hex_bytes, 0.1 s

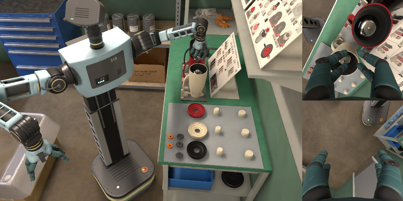R -424 850 494, 0 100 0, 81 0 58, 112, tips 19 -66 131, 19 66 131, -19 66 131, -19 -66 131. L 259 995 1318, 1 100 2, 87 -2 49, 21, tips 19 19 131, 19 -19 131, -19 -19 131, -19 19 131. Base. Camera 1284, -3 72 69, 100 4 0

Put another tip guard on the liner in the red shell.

8007FB8028008008000008008008008008008008008008008008008007266F4804803807752CF1800800800800800800800800800800800800800800800
